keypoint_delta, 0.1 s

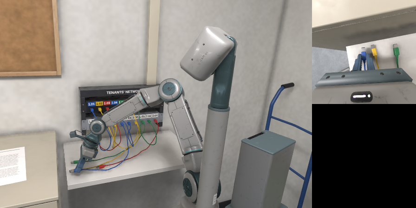R -321 623 967, -41 90 -13, -28 1 96, 13. Base. Camera 660, 2 30 96, 100 -5 0

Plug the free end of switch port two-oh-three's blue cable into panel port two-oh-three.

R511444504491500524504500501 B500500500
